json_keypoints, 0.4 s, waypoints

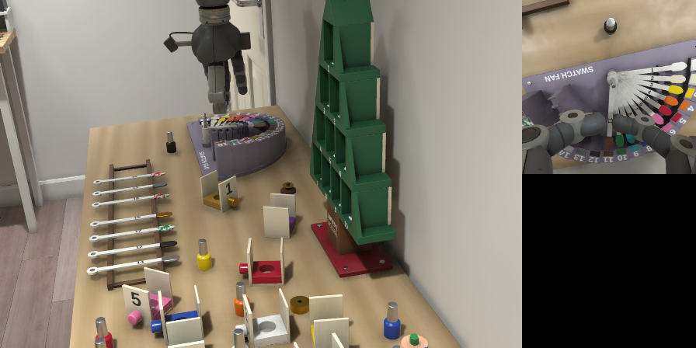R 794 49 89, 0 0 -100, 73 68 0, 6, tips 0 -16 158, 30 114 165, 0 14 160, -30 114 165. Camera -6 -944 513, 61 68 -41, 72 -69 -6
{"arm": {"points": [793.1, 48.5, 209.2, 783.9, 39.7, 89.2, 803.3, 57.7, 89.3], "thumb": [0.0, -16.1, 158.2], "index": [30.3, 114.1, 165.3], "middle": [0.0, 13.5, 160.4], "ring": [-30.3, 114.1, 165.3]}}

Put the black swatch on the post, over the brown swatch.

{"arm": {"points": [658.8, -23.2, 223.5, 649.8, -33.4, 103.5, 667.6, -13.5, 103.4], "thumb": [0.0, -16.3, 158.2], "index": [30.3, 123.9, 157.3], "middle": [0.0, 13.9, 160.3], "ring": [-30.3, 123.7, 157.3]}}
